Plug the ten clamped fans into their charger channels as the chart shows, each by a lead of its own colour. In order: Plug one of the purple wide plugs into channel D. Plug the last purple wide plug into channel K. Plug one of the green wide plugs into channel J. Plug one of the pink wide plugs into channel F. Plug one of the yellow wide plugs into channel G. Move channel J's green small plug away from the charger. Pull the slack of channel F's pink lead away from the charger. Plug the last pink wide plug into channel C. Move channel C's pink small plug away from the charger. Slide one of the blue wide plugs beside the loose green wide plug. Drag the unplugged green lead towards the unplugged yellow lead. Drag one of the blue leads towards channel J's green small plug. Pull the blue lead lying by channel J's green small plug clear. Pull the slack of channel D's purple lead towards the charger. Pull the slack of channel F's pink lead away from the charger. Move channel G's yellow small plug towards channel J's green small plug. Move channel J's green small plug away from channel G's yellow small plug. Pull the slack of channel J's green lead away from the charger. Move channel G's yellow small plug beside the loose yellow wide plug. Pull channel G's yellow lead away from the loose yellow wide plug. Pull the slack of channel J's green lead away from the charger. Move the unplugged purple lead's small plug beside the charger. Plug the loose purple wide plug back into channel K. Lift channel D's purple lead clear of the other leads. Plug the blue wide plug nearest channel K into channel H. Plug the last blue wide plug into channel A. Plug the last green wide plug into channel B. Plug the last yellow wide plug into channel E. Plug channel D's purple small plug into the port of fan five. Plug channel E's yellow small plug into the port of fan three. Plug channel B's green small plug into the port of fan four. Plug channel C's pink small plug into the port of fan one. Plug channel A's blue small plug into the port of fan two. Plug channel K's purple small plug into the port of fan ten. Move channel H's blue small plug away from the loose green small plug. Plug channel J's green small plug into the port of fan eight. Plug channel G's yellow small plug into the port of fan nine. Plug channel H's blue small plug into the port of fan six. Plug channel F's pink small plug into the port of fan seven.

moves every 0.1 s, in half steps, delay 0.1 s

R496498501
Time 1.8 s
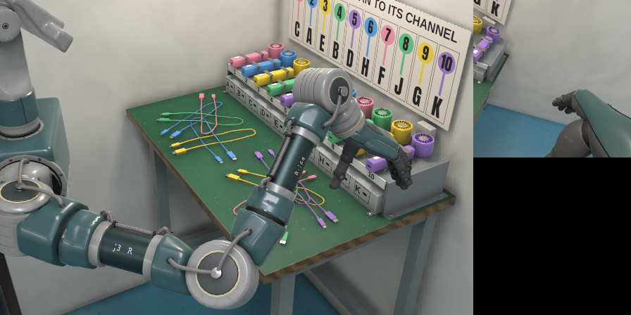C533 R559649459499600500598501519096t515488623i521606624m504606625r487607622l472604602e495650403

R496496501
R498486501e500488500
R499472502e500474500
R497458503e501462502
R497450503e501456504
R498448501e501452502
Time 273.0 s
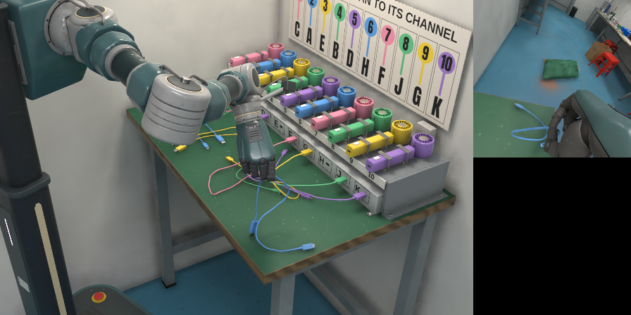C533 R519684509516598508516506402000t517541606i519550607m506545563r490543555l478542550e475612459

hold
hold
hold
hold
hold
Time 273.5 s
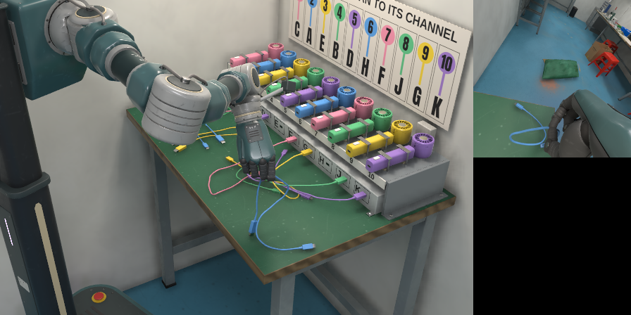C533 R519684509516598508516506402000t517541606i519550607m506545563r490543555l478542550e475612459

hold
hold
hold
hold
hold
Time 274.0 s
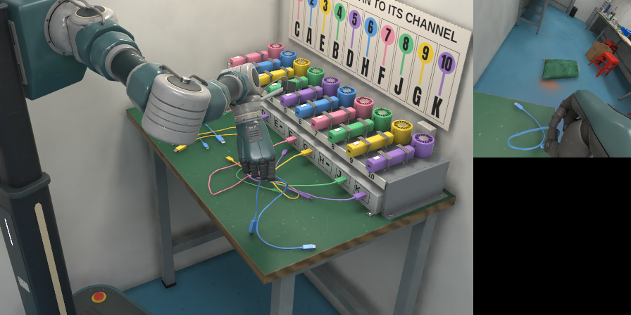C533 R519684509516598508516506402000t517541606i519550607m506545563r490543555l478542550e475612459

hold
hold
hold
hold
R492496515502502499500
R485494527
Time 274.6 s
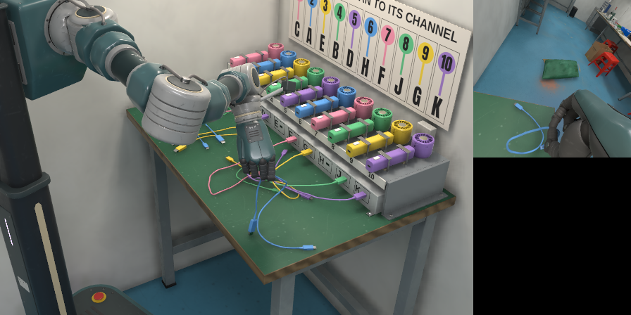C533 R519684509516598508516506402000t517541606i519550607m506545563r490543555l478542550e475612459

R481492535
R479494534
R478500532
R480506529
R480518525
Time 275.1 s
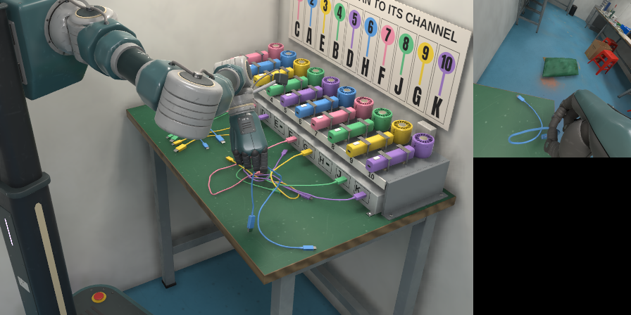C533 R514683517516598509516507401000t517541606i519550607m506545563r490543555l478542550e481611463

R480526525
R481534527
R482540531501500502500
R483542532
R483542532
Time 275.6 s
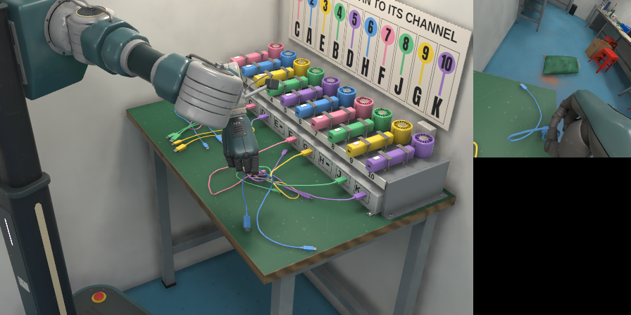C533 R510690524516598509515506401000t517541606i519550607m506545563r490543555l478542550e489611471

R481542533501500502500
R481540533
R483540532
R483540532501500502500
R483542532
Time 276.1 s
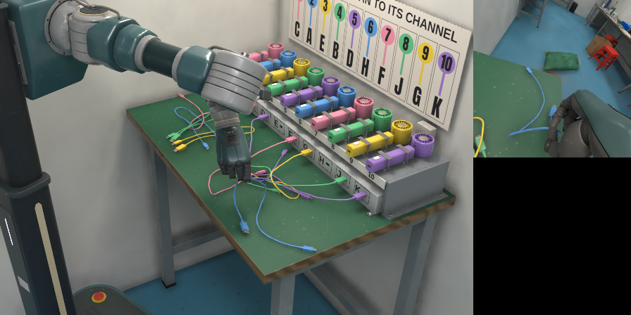C533 R506701532515598509515507401000t517541606i519550607m506545563r490543555l478542550e500612485

R482542531
R480542531499498502500
R480540531
R483538528
R487536525
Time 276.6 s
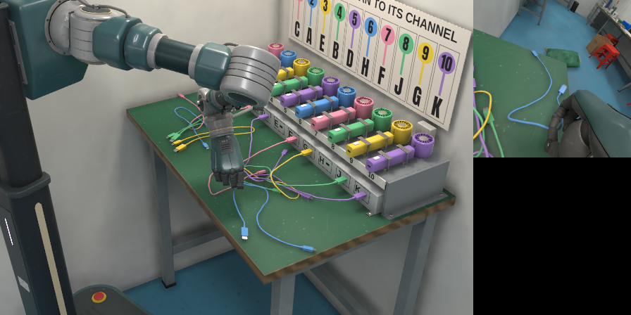C533 R502712540513599508516506401000t517541606i519550607m506545563r490543555l478542550e507616500

R489530518
R491526511
R494522508
R495520506
R495512504
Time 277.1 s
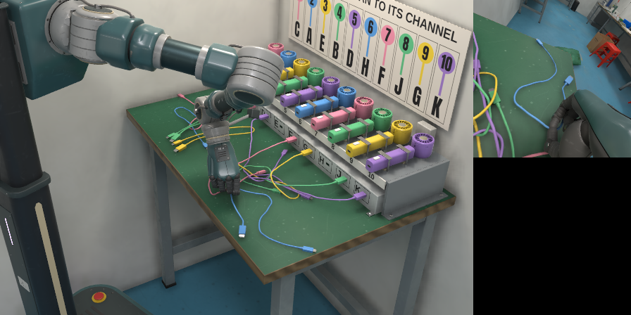C533 R500720544513599509516506402000t517541606i519550607m506545563r490543555l478542550e509620508

R496504501
hold
hold
hold
hold
R498498499
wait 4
Rt502508495i502493495m500500501r500500501l500499501
Rt501500498i500502498m500500502r500498504
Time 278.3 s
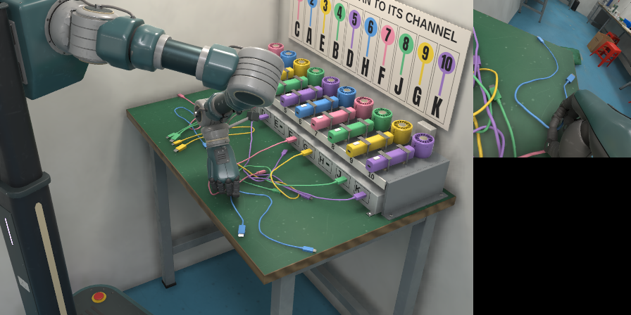C533 R499722545513599509516506402000t517541606i519550607m506545563r490543555l478542550e509621509

Rt500491500i498512500m500499506r500497508l501497505
Rt500488502i498515501m500499510r500498505l501498508
Rt501488502i498514501m500499508
Rt500494500i499506500m500500505r500500502
Rt500499499i500501500m500500502
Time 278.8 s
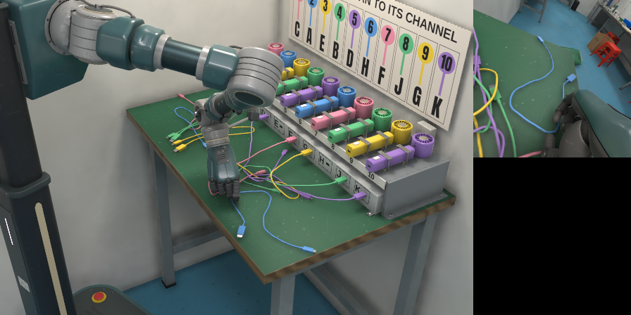C533 R499722545513599509516506402012t517528607i517566608m506544573r490540562l478539558e509621509

Rr500500502
R498490499r500500502
R501476498r500500502
R518460499500504500500
R548450498501508496500
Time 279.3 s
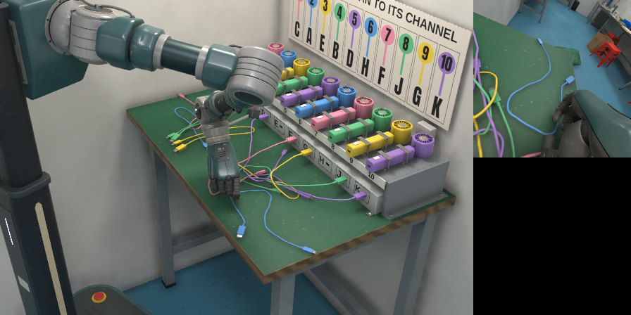C533 R500719544513599509516507402011t517528606i518566608m506544574r490540565l478539559e509620508

R574456496500512494500
R588474494500516492500
R595490496501520489500
R595496496500522487500
R595496496500522487500
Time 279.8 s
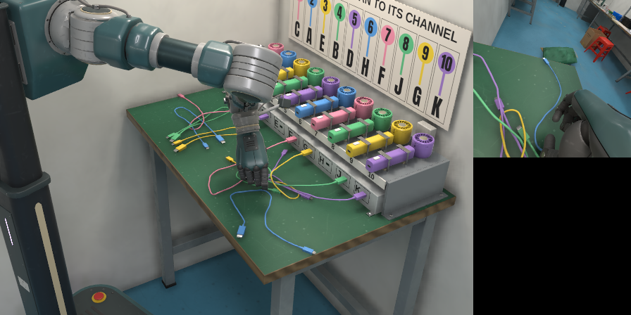C533 R521712543520598507503507400011t517529606i518566608m506544574r490540566l478539559e508616502

R595496496500522487500l500500501
R574496496500516492500
R537496497501508496500
hold
R496498499499500498500
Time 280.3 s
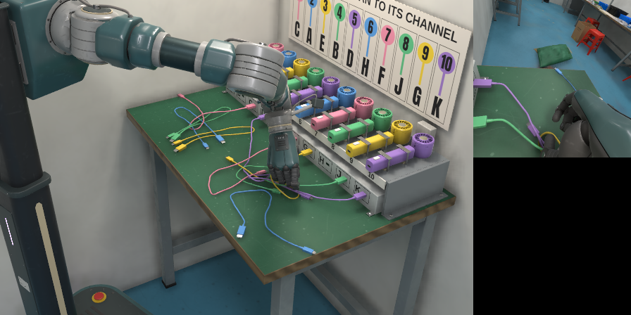C533 R539711543527596504490507401011t517529606i518566608m506544574r490540566l478539560e509616505

hold
R498500501
R502496499504494499500t499494500i499505500
R508490500510484499500t499489501i499511500
R513486500516476499500t498487505i498515506
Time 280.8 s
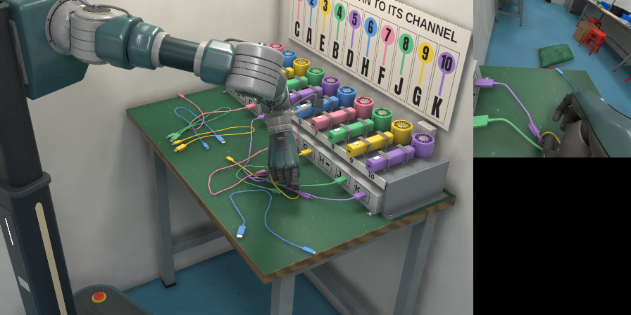C533 R540711543528596506493508401016t517525606i517569608m506544574r490540566l478539560e508616504

R516486499518472499500t497485512i498517514
R517486501519472501500t499486515i499512515
R517484501519472501500t502489512
R517484501519472501500i500503504
R516486499519472501500
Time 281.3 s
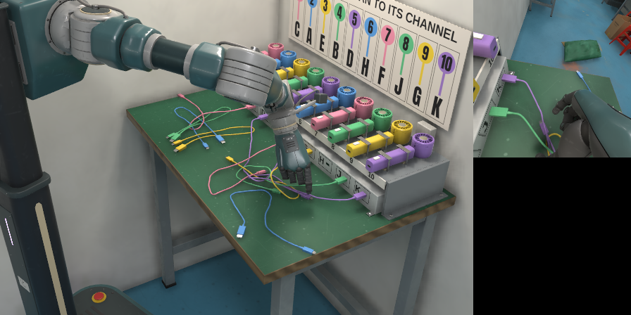C533 R544708544524594525514522404046t515505622i515589624m506544574r490540566l478539560e504613493

R516486499520472502500t499499501
R517486501518472505500
R517484501518472505500
R517486501518472505500
R513488500514478504500
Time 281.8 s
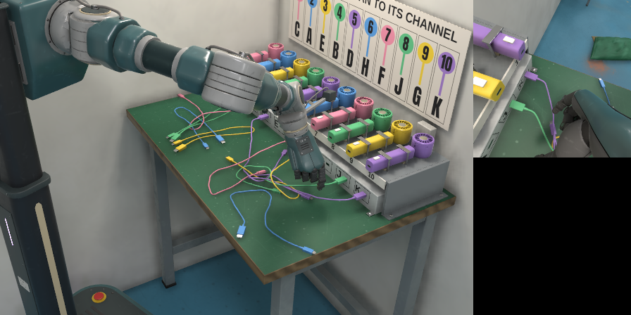C533 R549704545511588547538540416050t515503625i515591625m506544574r490540566l478539560e498611483

R504492501507488502500
R498496501
hold
hold
R500524500502500499500
R502546501
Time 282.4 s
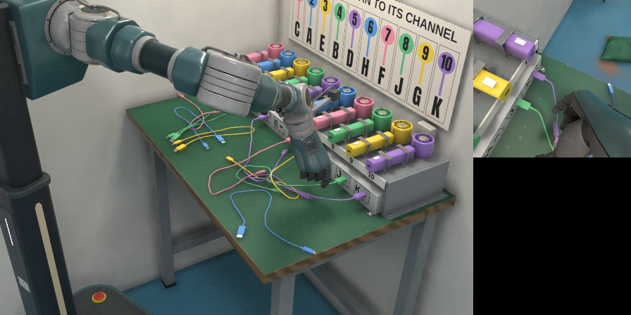C533 R550703545505586551543544422050t515503625i515591625m506544574r490540566l478539560e496611480

R502550501
R502534501
R501524502
R498518501
R495510497
